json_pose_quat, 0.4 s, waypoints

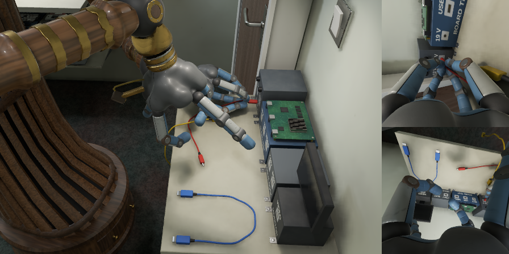R 680 -177 171, 32 6 -94, 32 93 17, 29, tips 0 -24 163, 146 0 158, 0 24 163, -146 0 158. L 740 118 49, 90 23 -38, 0 -85 -53, 1, tips 0 12 179, 11 -3 176, -2 -9 177, -9 2 179. Camera 834 -668 679, -23 69 -69, 95 31 0
{"right": {"position": [0.680, -0.177, 0.171], "rotation": [0.156, 0.173, 0.971, 0.058], "gripper": 0.029, "thumb": [0.000, -0.024, 0.163], "index": [0.146, 0.000, 0.158], "middle": [0.000, 0.024, 0.163], "ring": [-0.146, 0.000, 0.158]}, "left": {"position": [0.740, 0.118, 0.049], "rotation": [0.234, -0.817, 0.147, -0.506], "gripper": 0.001, "thumb": [0.000, 0.012, 0.179], "index": [0.011, -0.003, 0.176], "middle": [-0.002, -0.009, 0.177], "ring": [-0.009, 0.002, 0.179]}}

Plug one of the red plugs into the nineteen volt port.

{"right": {"position": [0.681, -0.177, 0.171], "thumb": [0.000, -0.025, 0.163], "index": [0.147, 0.000, 0.157], "middle": [0.000, 0.025, 0.163]}, "left": {"position": [0.747, 0.123, 0.043], "rotation": [0.233, -0.821, 0.147, -0.501], "gripper": 0.000, "thumb": [0.000, 0.002, 0.173], "index": [-0.001, 0.000, 0.170], "middle": [0.000, 0.004, 0.170], "ring": [0.005, 0.000, 0.170]}}
